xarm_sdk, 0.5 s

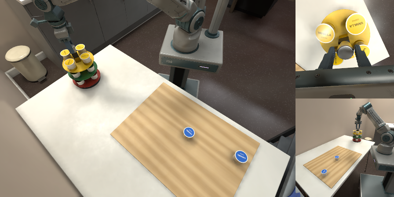R 350 -533 237, -1 -1 -100, -83 -56 2, 44. Base. Camera 862 5 743, -52 -16 -84, -26 97 -3
arm.set_servo_cartesian([350.0, -533.2, 237.3, 179.0, -0.3, -55.8])
arm.set_gripper_position(343)
base.move(0.0, 0.0, 0.0)

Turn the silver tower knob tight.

arm.set_servo_cartesian([349.8, -534.3, 237.3, 179.1, 0.6, 5.0])
